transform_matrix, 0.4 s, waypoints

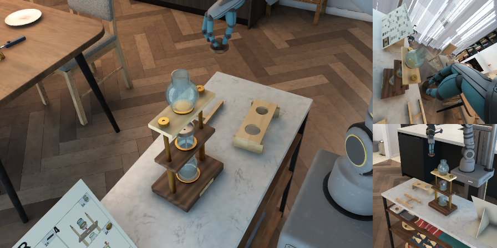R 453 -72 412, 0 0 -100, 80 60 0, 10, tips 13 29 105, 18 50 105, 4 53 106. Base. Camera 117 589 843, 41 -60 -69, -85 -52 -5
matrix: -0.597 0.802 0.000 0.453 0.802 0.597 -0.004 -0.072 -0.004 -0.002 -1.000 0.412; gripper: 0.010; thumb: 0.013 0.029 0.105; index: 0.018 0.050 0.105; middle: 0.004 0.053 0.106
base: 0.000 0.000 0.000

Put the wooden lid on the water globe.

matrix: -0.705 0.709 0.001 0.477 0.709 0.705 -0.003 0.038 -0.003 -0.001 -1.000 0.438; gripper: 0.000; thumb: 0.014 0.042 0.100; index: 0.017 0.042 0.102; middle: 0.004 0.047 0.103
